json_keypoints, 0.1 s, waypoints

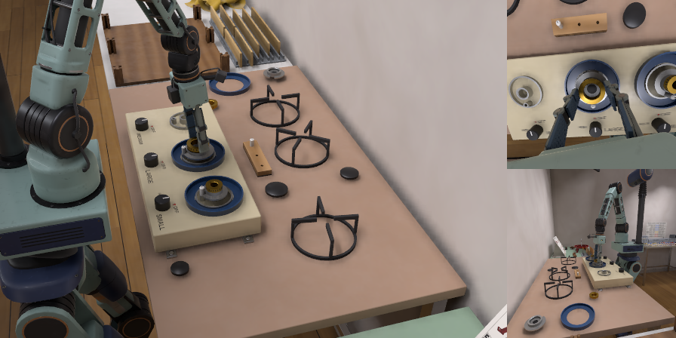R 345 243 117, 11 2 -99, 18 -98 0, 57. Base. Camera 125 -1054 966, 22 78 -59, 96 -27 0
{"arm": {"points": [332.5, 240.4, 236.0, 338.1, 280.7, 116.7, 352.1, 205.2, 116.6]}, "base": [0.0, 0.0, 0.000]}

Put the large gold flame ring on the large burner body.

{"arm": {"points": [333.5, 240.5, 231.6, 338.8, 275.8, 112.2, 352.0, 210.1, 112.2]}, "base": [-0.1, 0.1, 0.000]}
